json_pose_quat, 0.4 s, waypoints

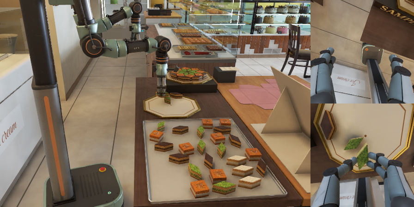R 426 -238 74, 0 0 -100, -39 -92 0, 22, tips 0 -20 146, 12 21 147, -12 18 146. L 437 219 202, 0 0 -100, 0 -100 0, 126, tips 0 75 145, 12 -74 147, -12 -74 147. Base. Camera -29 -1360 546, 32 85 -41, 94 -35 1
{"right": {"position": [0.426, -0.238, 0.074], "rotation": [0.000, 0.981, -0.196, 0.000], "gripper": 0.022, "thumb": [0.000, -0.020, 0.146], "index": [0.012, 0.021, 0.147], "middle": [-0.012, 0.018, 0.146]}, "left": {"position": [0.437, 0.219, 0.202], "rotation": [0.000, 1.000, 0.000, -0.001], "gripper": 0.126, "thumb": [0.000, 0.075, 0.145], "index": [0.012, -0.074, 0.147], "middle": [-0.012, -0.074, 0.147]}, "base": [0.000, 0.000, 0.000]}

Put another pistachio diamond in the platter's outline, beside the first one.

{"right": {"position": [0.426, -0.238, 0.068], "rotation": [-0.001, 0.980, -0.197, 0.000], "gripper": 0.019, "thumb": [0.000, -0.018, 0.145], "index": [0.012, 0.019, 0.147], "middle": [-0.012, 0.019, 0.146]}, "left": {"position": [0.436, 0.218, 0.202]}}
